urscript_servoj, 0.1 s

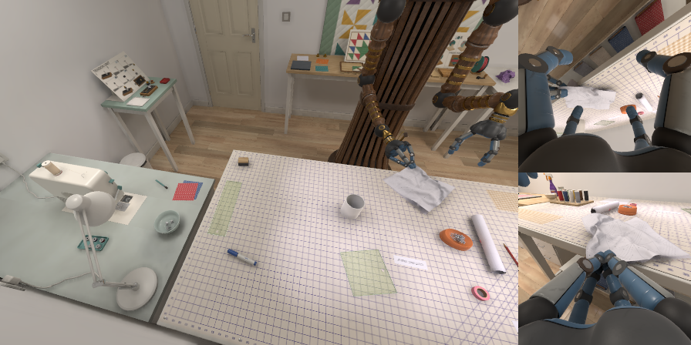R joints 8 -22 -23 96 107 -15 17, 569 43 912, 86 48 -14, 26 -66 -70, 0, tips 0 -9 183, 12 -1 184, -2 8 183, -14 1 182. L joints 9 -3 1 129 13 -107 -88, 548 261 1023, 34 -15 -93, -7 98 -19, 150, tips 0 85 179, 84 0 179, 0 -85 179, -85 0 179. Torso joints 548. Base. Camera 1531 -564 1811, -62 -18 -76, -24 97 -4
servoj([0.1370, -0.3840, -0.4018, 1.6697, 1.8631, -0.2572, 0.2959]) # right
rq_move(255) # right
set_thumb([0.000, -0.009, 0.183]) # right
set_index([0.012, -0.001, 0.184]) # right
set_middle([-0.002, 0.008, 0.183]) # right
set_ring([-0.014, 0.001, 0.182]) # right
servoj([0.1503, -0.0514, 0.0160, 2.2534, 0.2192, -1.8734, -1.5290]) # left
rq_move(60) # left
set_thumb([0.000, 0.085, 0.179]) # left
set_index([0.084, 0.000, 0.179]) # left
set_middle([0.000, -0.085, 0.179]) # left
set_ring([-0.085, 0.000, 0.179]) # left
set_torso([0.548])
set_base([0.000, 0.000, 0.0000])

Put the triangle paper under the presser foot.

servoj([0.1159, -0.3830, -0.3900, 1.6816, 1.8435, -0.2466, 0.3231]) # right
set_thumb([0.000, 0.006, 0.175]) # right
set_index([-0.011, 0.000, 0.173]) # right
set_middle([0.000, -0.013, 0.172]) # right
set_ring([0.005, 0.000, 0.171]) # right
rq_move(59) # left
set_thumb([0.000, 0.086, 0.179]) # left
set_index([0.086, 0.000, 0.179]) # left
set_middle([0.000, -0.086, 0.179]) # left
set_ring([-0.086, 0.000, 0.179]) # left
